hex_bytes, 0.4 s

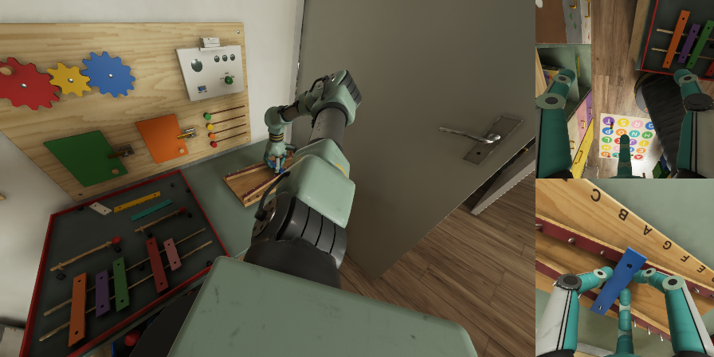R 38 519 662, 1 100 0, -79 1 -61, 30, tips 0 -28 147, 17 11 145, -18 11 145. L -565 303 -52, 0 100 0, 27 0 96, 142, tips 0 82 147, 71 -41 147, -71 -41 147. Base. Head -75 41. Camera 578, 0 66 75, 100 0 0

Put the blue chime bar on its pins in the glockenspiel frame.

7FC7FC85180080A7FEE53800800800800800800800800800800800800800800800000800800800800800800800800800800800800800800
